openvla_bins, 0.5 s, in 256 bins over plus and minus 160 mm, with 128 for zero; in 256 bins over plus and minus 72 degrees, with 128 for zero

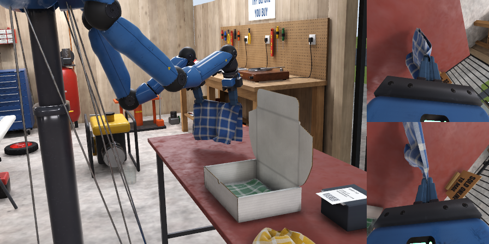R 225 -88 1705, 17 89 43, 48 -46 75, 2. L 77 -103 1793, 27 85 45, 46 -52 71, 3. Base. Camera 527, -5 -97 -22

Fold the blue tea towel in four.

139 116 138 130 127 126 0 138 116 138 130 127 127 0 128 128 128
